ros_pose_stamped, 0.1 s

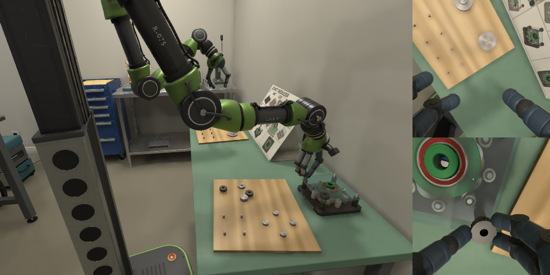R 620 -252 79, -10 -1 -100, -99 -12 10, 19, tips 0 -18 145, 12 18 146, -12 18 147. L 512 280 307, 18 3 -98, 66 -75 10, 57, tips 0 31 145, 12 -57 147, -12 -29 147. Base. Camera 74 -748 515, 30 86 -41, 94 -34 -3
right_pose: {position: {x: 0.6198, y: -0.2516, z: 0.0787}, orientation: {x: 0.747, y: -0.663, z: -0.033, w: 0.037}}
right_gripper: {position: 0.0188}
right_thumb: {thumb_x: 0.0000, thumb_y: -0.0176, thumb_z: 0.1447}
right_index: {index_x: 0.0115, index_y: 0.0185, index_z: 0.1462}
right_middle: {middle_x: -0.0115, middle_y: 0.0180, middle_z: 0.1472}
left_pose: {position: {x: 0.5121, y: 0.2802, z: 0.3070}, orientation: {x: 0.931, y: 0.355, z: 0.088, w: 0.019}}
left_gripper: {position: 0.0573}
left_thumb: {thumb_x: 0.0000, thumb_y: 0.0310, thumb_z: 0.1455}
left_index: {index_x: 0.0115, index_y: -0.0574, index_z: 0.1469}
left_middle: {middle_x: -0.0115, middle_y: -0.0294, middle_z: 0.1469}
base: {forward: 0.0000, left: 0.0000, turn_left: 0.000}

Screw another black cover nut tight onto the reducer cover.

right_pose: {position: {x: 0.6201, y: -0.2519, z: 0.0794}, orientation: {x: 0.753, y: -0.656, z: -0.033, w: 0.038}}
right_gripper: {position: 0.0041}
right_thumb: {thumb_x: 0.0000, thumb_y: -0.0111, thumb_z: 0.1432}
right_index: {index_x: 0.0115, index_y: 0.0115, index_z: 0.1437}
right_middle: {middle_x: -0.0115, middle_y: 0.0091, middle_z: 0.1441}
left_pose: {position: {x: 0.5124, y: 0.2803, z: 0.3069}, orientation: {x: 0.931, y: 0.355, z: 0.088, w: 0.018}}
left_thumb: {thumb_x: 0.0000, thumb_y: 0.0312, thumb_z: 0.1455}
left_index: {index_x: 0.0115, index_y: -0.0574, index_z: 0.1470}
left_middle: {middle_x: -0.0115, middle_y: -0.0299, middle_z: 0.1468}
base: {forward: 0.0001, left: 0.0000, turn_left: 0.001}
